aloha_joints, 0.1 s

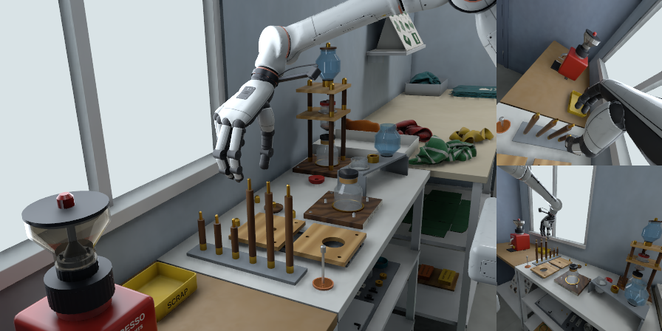R joints -10 25 86 21 69 -103, 649 233 258, 1 0 -100, 25 97 0, 72, tips 21 20 177, 34 113 178, 9 113 178, -14 57 94, -30 55 85. Torso joints 531. Base. Camera 121 1099 593, 50 -81 -31, -86 -51 -5
[-0.170, 0.431, 1.496, 0.361, 1.210, -1.800, 0.53, 0.021, 0.020, 0.177, 0.034, 0.113, 0.178, 0.009, 0.113, 0.178, -0.014, 0.057, 0.094, -0.030, 0.055, 0.085, 0.531, 0.000, 0.000, 0.000]

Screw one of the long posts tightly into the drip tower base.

[-0.168, 0.436, 1.497, 0.364, 1.207, -1.804, 0.48, 0.021, 0.025, 0.177, 0.034, 0.108, 0.178, 0.009, 0.108, 0.178, -0.014, 0.057, 0.094, -0.030, 0.055, 0.085, 0.531, 0.000, 0.000, 0.000]
